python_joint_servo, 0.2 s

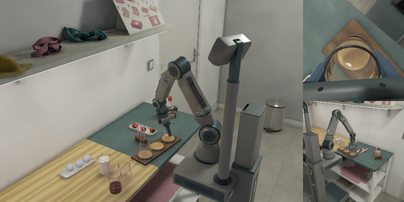R joints -15 24 -31 129 -1 38 -58, 389 -116 79, -19 -18 -97, -69 72 0, 79. Torso joints 529. Base. Camera -399 1248 1015, 51 -76 -42, -84 -55 -2
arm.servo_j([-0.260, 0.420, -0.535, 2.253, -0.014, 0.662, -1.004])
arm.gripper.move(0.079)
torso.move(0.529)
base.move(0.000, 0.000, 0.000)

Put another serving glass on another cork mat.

arm.servo_j([-0.260, 0.423, -0.534, 2.254, -0.013, 0.658, -1.004])
arm.gripper.move(0.074)
